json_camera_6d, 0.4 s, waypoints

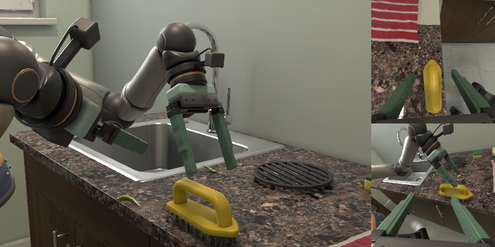R -98 10 608, 30 23 93, 80 46 -37, 80. L 42 68 728, 25 93 -26, -76 3 -65, 80. Camera 1150, 0 -98 -22
{"right": {"position": [-0.098, 0.010, 0.608], "rotation": [0.514, -0.857, 0.051, 0.805, 0.460, -0.374], "gripper": 0.080}, "left": {"position": [0.042, 0.068, 0.728], "rotation": [0.602, -0.361, -0.712, -0.757, 0.026, -0.653], "gripper": 0.080}}

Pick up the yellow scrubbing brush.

{"right": {"position": [-0.098, 0.010, 0.608], "rotation": [0.514, -0.856, 0.051, 0.805, 0.461, -0.374], "gripper": 0.080}, "left": {"position": [0.043, 0.081, 0.713], "rotation": [0.542, -0.273, -0.795, -0.798, 0.128, -0.588], "gripper": 0.080}}
